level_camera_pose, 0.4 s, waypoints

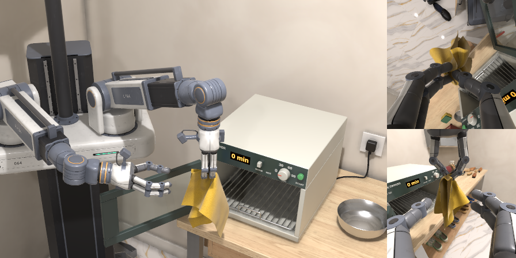R -66 798 1173, 99 14 6, 6 -1 -100, 67, tips 0 -43 145, 12 42 146, -12 41 146. L 51 783 1181, 0 100 -1, -6 1 100, 0, tips 0 9 143, 12 -6 145, -12 -3 146. Camera 1106, 1 48 88, 100 -2 0
R484700543599514506506499400067t500500500i500500500m500500500 L513696545500600499494501600000t500500500i500500500m500500500

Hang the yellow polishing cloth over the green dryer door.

R497701546599515506506499400053t500508500i500493500m500493500 L513696545500600499493501600000t500477486i500517491m500521489
